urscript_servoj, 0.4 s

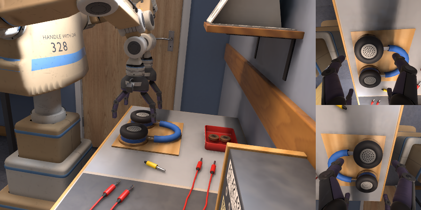R joints 109 1 -113 96 -66 14 5, 365 -71 87, 1 0 -100, -100 0 -1, 121, tips 0 -70 146, 0 68 146. L joints 109 0 -112 95 -66 15 5, 365 69 87, 0 0 -100, 100 0 0, 120, tips 0 69 146, 0 -68 146. Torso joints 440. Base. Camera 554 -838 419, -13 93 -34, 98 16 6
servoj([1.9070, 0.0102, -1.9636, 1.6744, -1.1537, 0.2476, 0.0869]) # right
rq_move(11) # right
set_thumb([0.000, -0.070, 0.146]) # right
set_index([0.000, 0.068, 0.146]) # right
servoj([1.9052, 0.0059, -1.9616, 1.6645, -1.1543, 0.2538, 0.0843]) # left
rq_move(13) # left
set_thumb([0.000, 0.069, 0.146]) # left
set_index([0.000, -0.068, 0.146]) # left
set_torso([0.440])
set_base([0.000, 0.000, 0.0000])

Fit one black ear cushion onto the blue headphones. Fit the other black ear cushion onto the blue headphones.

servoj([2.0395, 0.2149, -1.8547, 1.9681, -1.2368, 0.3128, 0.1737]) # right
rq_move(12) # right
set_thumb([0.000, -0.069, 0.146]) # right
servoj([2.0378, 0.2091, -1.8504, 1.9577, -1.2381, 0.3186, 0.1731]) # left
set_base([0.000, 0.000, -0.0001])
